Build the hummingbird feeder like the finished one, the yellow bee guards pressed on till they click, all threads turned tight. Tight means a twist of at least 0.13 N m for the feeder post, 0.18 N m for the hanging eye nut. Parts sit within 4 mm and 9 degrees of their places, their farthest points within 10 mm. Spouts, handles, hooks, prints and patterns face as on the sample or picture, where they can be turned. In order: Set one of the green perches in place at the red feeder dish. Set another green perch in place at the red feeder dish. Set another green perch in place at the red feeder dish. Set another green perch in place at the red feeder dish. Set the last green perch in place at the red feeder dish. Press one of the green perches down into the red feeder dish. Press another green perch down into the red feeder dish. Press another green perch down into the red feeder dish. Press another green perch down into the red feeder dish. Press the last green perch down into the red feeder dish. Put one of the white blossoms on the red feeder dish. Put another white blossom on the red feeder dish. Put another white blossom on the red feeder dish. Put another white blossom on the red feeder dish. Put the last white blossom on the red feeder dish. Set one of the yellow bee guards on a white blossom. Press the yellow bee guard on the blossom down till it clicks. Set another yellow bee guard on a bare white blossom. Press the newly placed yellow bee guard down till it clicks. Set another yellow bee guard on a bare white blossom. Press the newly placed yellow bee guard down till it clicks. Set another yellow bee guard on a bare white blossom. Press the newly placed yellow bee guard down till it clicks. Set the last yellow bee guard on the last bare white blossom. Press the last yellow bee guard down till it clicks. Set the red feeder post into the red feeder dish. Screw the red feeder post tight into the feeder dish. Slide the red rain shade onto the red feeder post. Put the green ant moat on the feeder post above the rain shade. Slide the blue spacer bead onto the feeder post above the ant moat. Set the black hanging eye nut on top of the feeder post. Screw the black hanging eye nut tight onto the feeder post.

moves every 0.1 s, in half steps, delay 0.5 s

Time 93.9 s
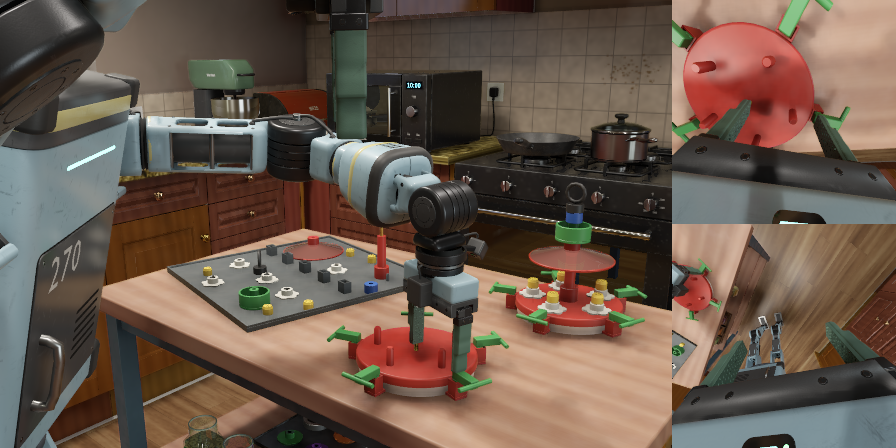C514 R504512386499600500504500400110e460493334 L535603474498600504550505413089e485535525

L484458521e493466530
L471456542500498500500
L456468566
L441492583
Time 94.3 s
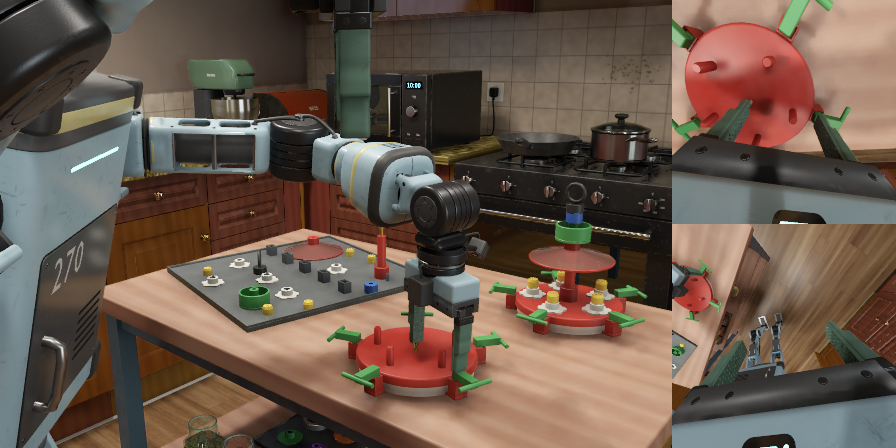C514 R505512386499600500504500400110e460493334 L535603474496600505550506413089e485535525

L436506590497500501500
L436510590e449496602
L435514592e443496595
L435514592500500500460e436500590
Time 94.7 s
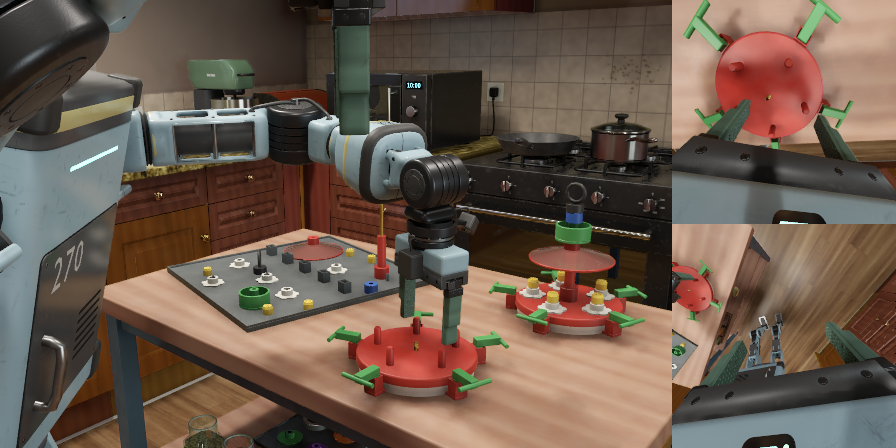C514 R505511386500600500504500400110e459492334 L531594480497600505550506414089e483529532

L435514592498500499460e429504587
L435514592497500501460
L435514592499500502466
L435514592500500500500
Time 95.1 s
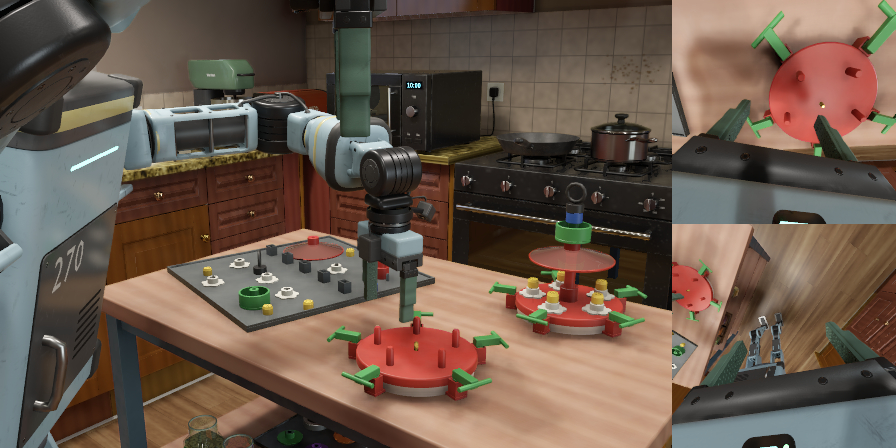C514 R505511386500600500504500400110e459492334 L517595499498600504550505414089e474528554

L435514592
L438512591
L438512591498500499500
L435514592
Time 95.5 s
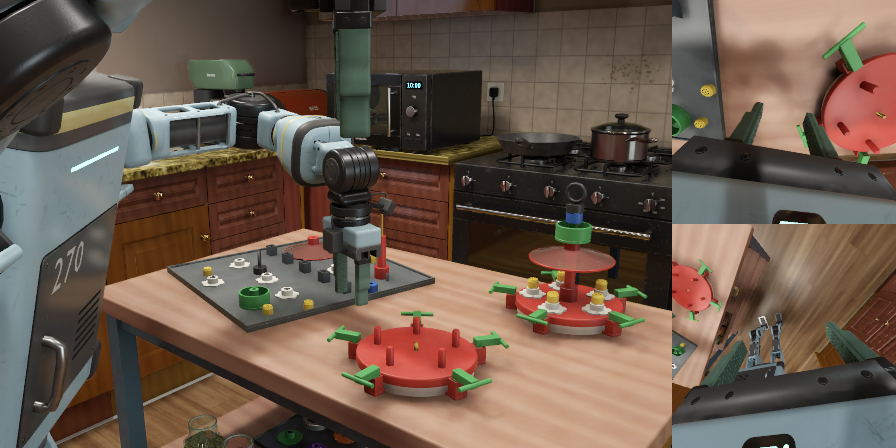C514 R505511386500600500504500400110e460493334 L503597519498600503550503414049e459528573

L436514590
L443512584
L457508564
L471506542500500500500
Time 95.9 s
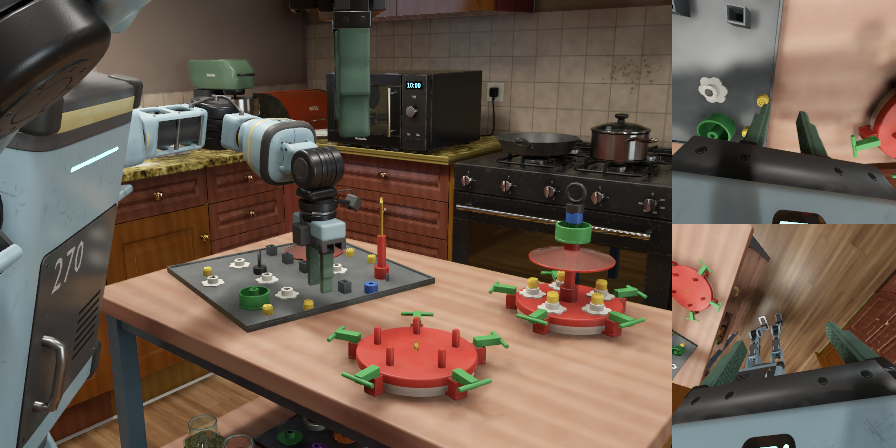C514 R505511386500600500504500400110e459492334 L489600538499600502550502414037e438531587

L487504520
hold
hold
hold
